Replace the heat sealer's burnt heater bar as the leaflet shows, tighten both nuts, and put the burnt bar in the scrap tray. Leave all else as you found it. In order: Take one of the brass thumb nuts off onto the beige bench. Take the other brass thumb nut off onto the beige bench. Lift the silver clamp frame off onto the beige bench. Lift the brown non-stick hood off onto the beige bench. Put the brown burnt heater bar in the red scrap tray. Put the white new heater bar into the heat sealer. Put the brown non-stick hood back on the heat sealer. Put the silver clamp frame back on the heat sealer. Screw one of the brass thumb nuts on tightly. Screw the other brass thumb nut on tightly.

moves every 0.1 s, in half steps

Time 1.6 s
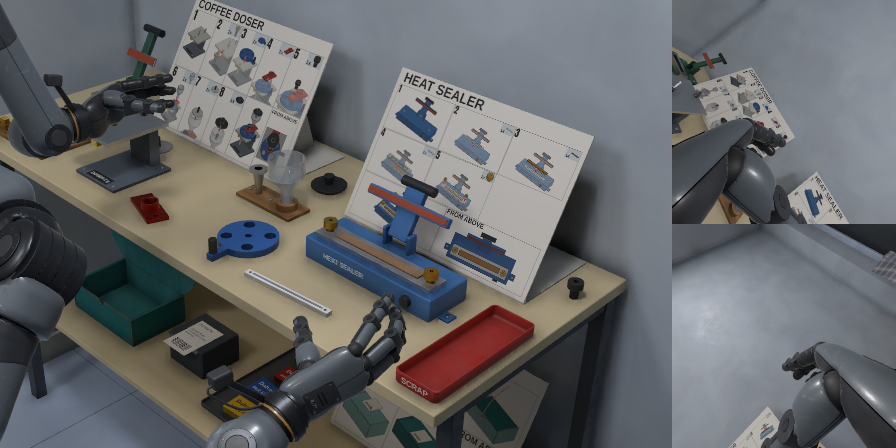C530 R507687518513486598592466483096t517487622i529606624m506607625r482607621e393722473 L429677664600493505505493400096t517513622i529394624m506393625r482393621e350603623

hold
R500498500 L500498500
R500490500e500490500 L500490500e500490500
R500480500e500480500 L500480500e502480502
R498472500e500470500 L498472500e502470502
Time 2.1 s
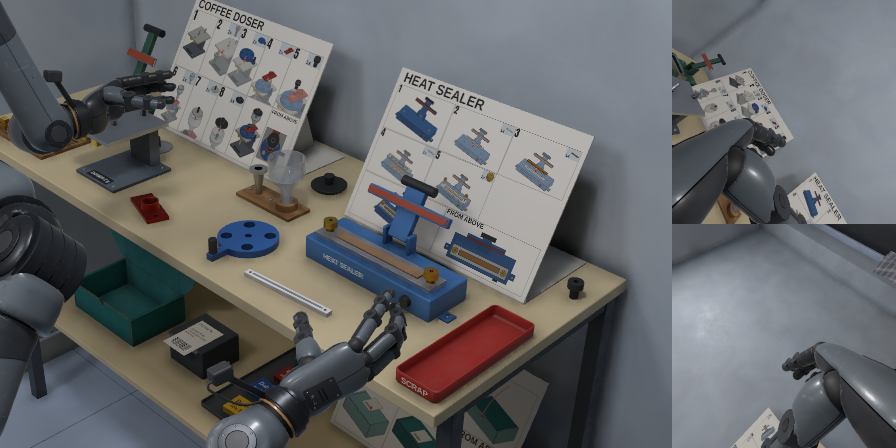C530 R507684518513486598592466483096t517487622i529606624m506607625r482607621e393720473 L429675664600493505505493400096t517513622i529394624m506393625r482393621e350601623

R498464500e500464500 L498466500e502464500
R500456500e500458500 L500456500e498458498
R500448500e502454498 L500448500e491454495
R500448500e501454496 L500448500e489454494
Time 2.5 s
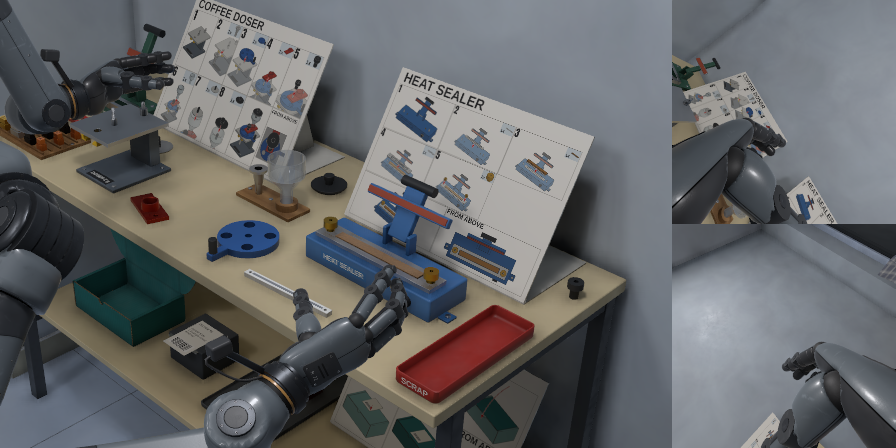C530 R507675518513486598592466483096t517487622i529606624m506607625r482607621e393711473 L429665664600493505505493400096t517513622i529394624m506393625r482393621e349592622

R500454500e502458498 L500454500e493458497
R500462500e500462502 L500462500e502462502
R500462500e498460502 L500462500e502460502
R500460500e500458500 L500460500e500460500
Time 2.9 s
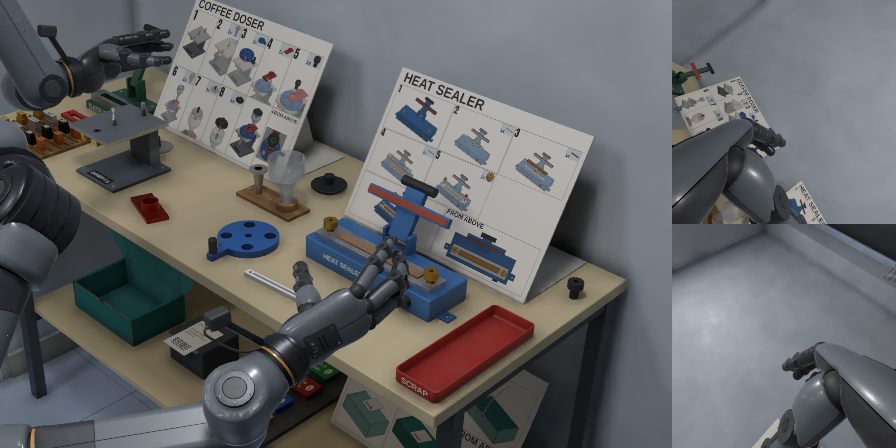C530 R507666519513486598592466483096t517487622i529606624m506607625r482607621e393702472 L428657664600493505505493400096t517513622i529394624m506393625r482393621e348583622

R500460500e500460500 L500460500e500460500
R500458500e500460500 L500458500e500460500
R500460500e500460502 L500460500e502460502
R500458500e500458500 L500458500e500458500
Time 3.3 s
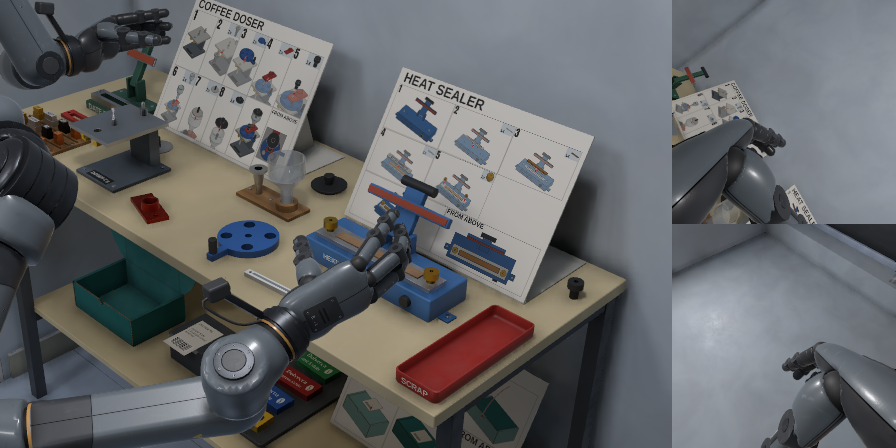C530 R507656519513486598592466483096t517487622i529606624m506607625r482607621e393693472 L429647664600493505505493400096t517513622i529394624m506393625r482393621e348574622

R500460500e500460500 L500460500e502460500
R500460500e500460500 L498460500e500460500
R500462500e500460500 L498460500e502460502
R500460500e500460500 L500460500e502460502
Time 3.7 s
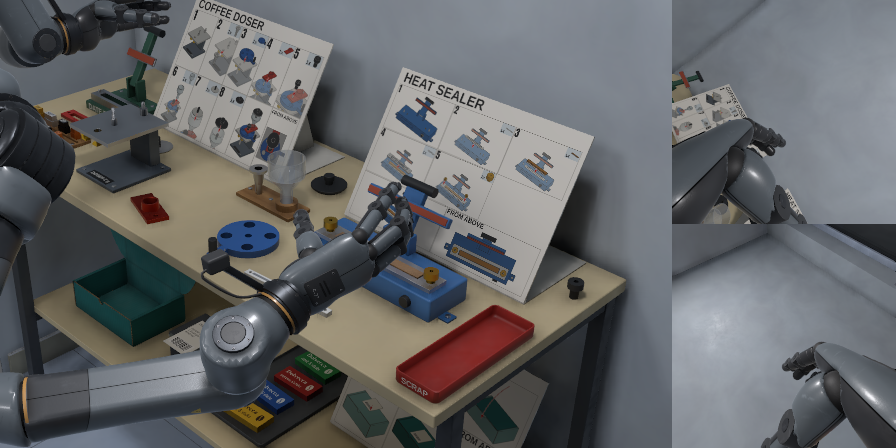C530 R507647518513486598592466483096t517487622i529606624m506607625r482607621e393684472 L428638664600493505505493400096t517513622i529394624m506393625r482393621e348565622

R498458500e500460500 L500460500e500460500
R500458500e500460500 L500460500e498460500
R500460500e500460500 L500460500e500460500
R500462500e500460500 L500460500e502460502
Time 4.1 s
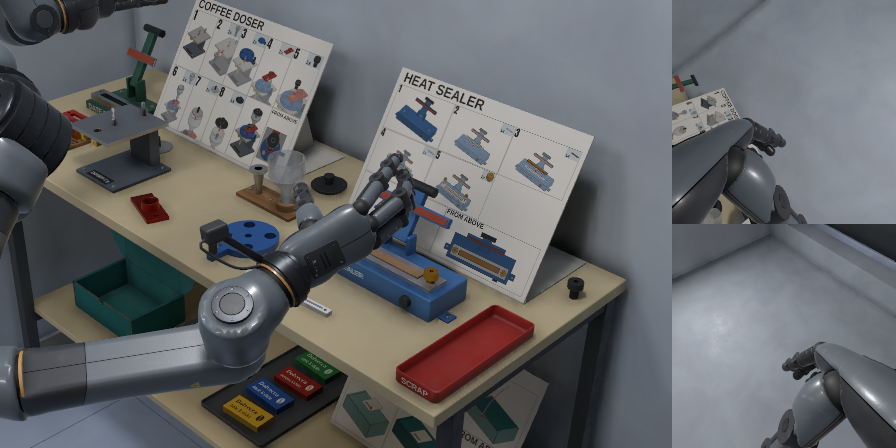C530 R507638519513486598592466483096t517487622i529606624m506607625r482607621e393675472 L428629664600493505505493400096t517513622i529394624m506393625r482393621e348556622

R500460500e500460500 L500458500e500460500
R500460500e500460500 L500460500e500460500
R498460500e500460500 L500462500e500460500
R498460500e500460500 L500462500e502462500
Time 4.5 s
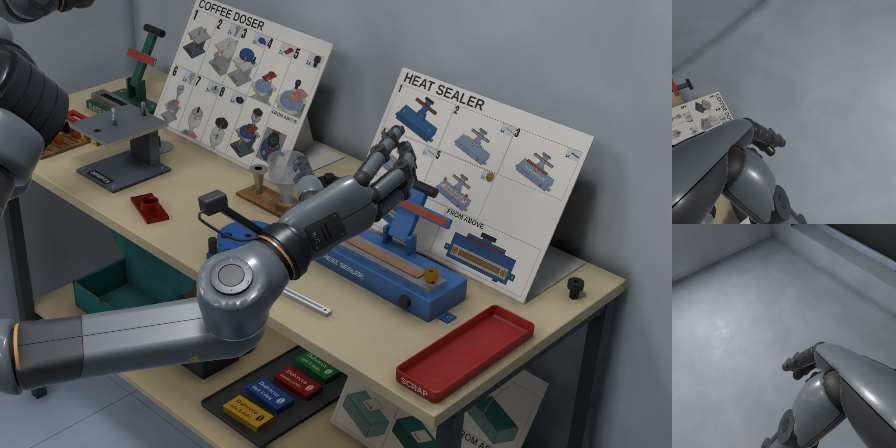C530 R507630519513486598592466483096t517487622i529606624m506607625r482607621e393666472 L429620664600493505505493400096t517513622i529394624m506393625r482393621e348547622

R500464500e500464502 L500464500e505462503
R500474500e499466506 L500472500e513466508
R500484500e499478504 L500484500e511478506
Re500490500 Le503492504
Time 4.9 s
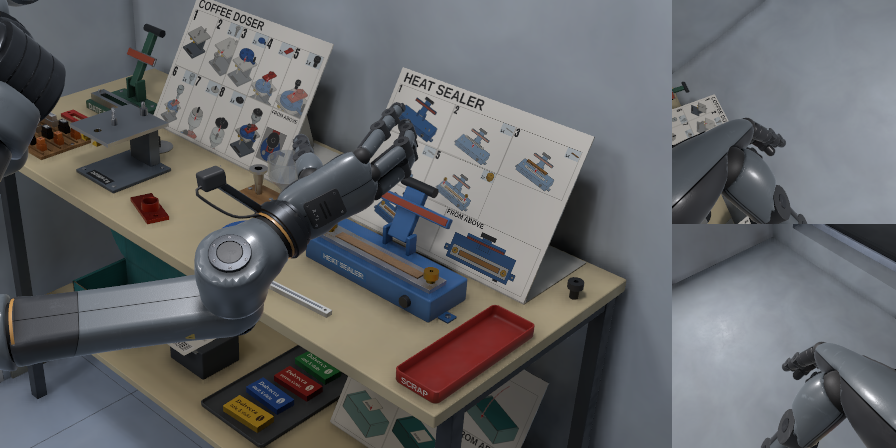C530 R507624518513486598592466483096t517487622i529606624m506607625r482607621e393659473 L429614664600493505505493400096t517513622i529394624m506393625r482393621e350540623

hold
hold
hold
hold
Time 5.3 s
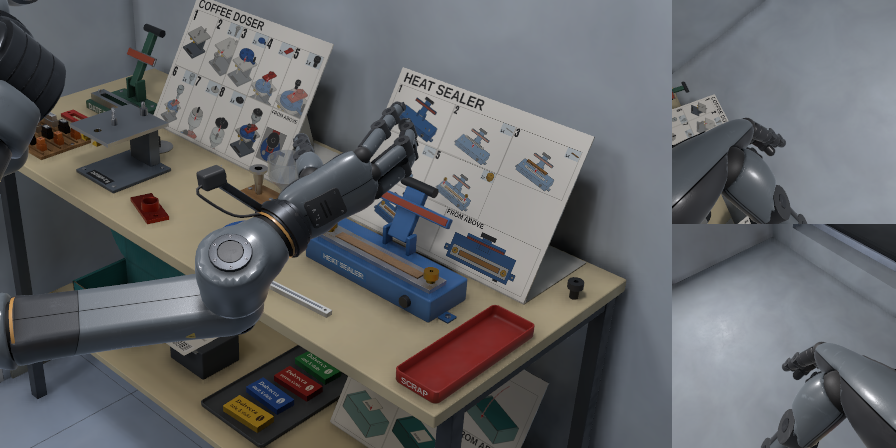C530 R507624518513486598592466483096t517487622i529606624m506607625r482607621e393659473 L429614664600493505505493400096t517513622i529394624m506393625r482393621e350540623

hold
B505500493
B515500479
L505500503 B527499462
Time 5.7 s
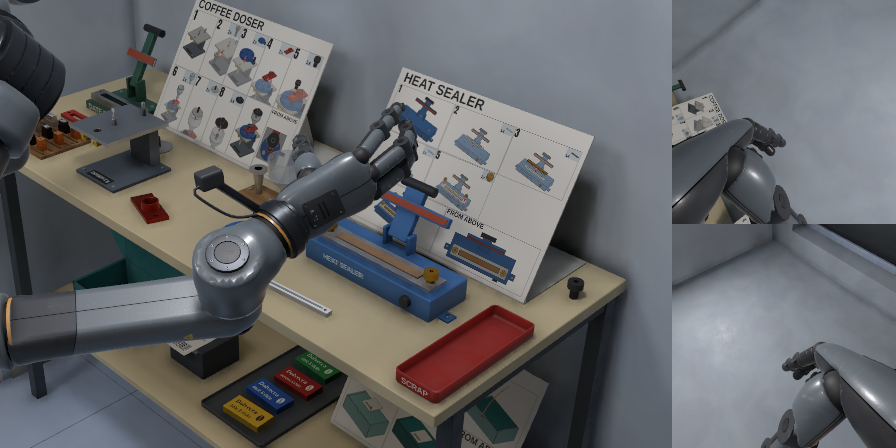C530 R506623517514485598592466481096t517487622i529606623m506607625r482607621e393659474 L430614664600493504503494400096t517513622i529394623m506393625r482393621e353540626

R507502505 B537498449
B544498439
B549497434
R502500498 L502500498 B551497430
